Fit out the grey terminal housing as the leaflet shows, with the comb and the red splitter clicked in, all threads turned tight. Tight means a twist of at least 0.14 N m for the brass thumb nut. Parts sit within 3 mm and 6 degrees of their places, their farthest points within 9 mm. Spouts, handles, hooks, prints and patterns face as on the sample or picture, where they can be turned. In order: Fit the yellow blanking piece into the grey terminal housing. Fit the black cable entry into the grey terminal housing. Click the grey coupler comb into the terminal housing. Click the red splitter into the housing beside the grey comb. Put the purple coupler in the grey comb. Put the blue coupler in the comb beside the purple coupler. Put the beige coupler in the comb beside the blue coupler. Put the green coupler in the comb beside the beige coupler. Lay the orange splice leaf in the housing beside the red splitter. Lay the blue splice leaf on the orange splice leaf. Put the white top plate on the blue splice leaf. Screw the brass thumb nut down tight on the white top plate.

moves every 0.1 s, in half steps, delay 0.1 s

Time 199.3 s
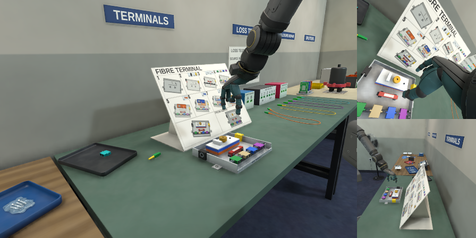C516 R538537409500600500463500593040t513503604i513576605m505536562e572434337

R501492499500498500500
R500498500
hold
hold
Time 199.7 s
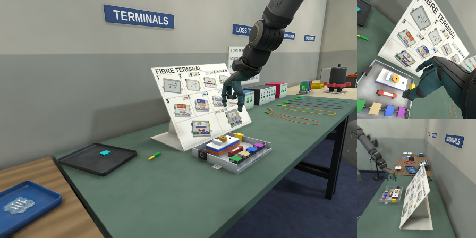C516 R538535409500600500462500592040t513503604i513576605m505536562e574432336

hold
hold
hold
hold
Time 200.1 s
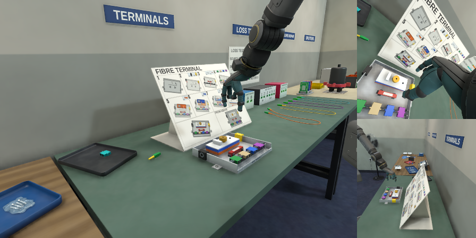C516 R538535409500600500462500592040t513503604i513576605m505536562e574432336

hold
hold
hold
hold
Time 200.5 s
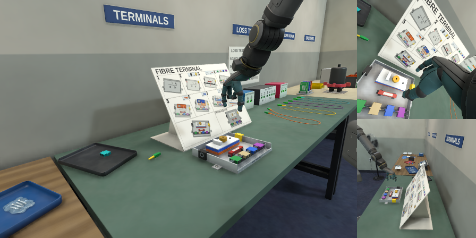C516 R538535409500600500462500592040t513503604i513576605m505536562e574432336

done
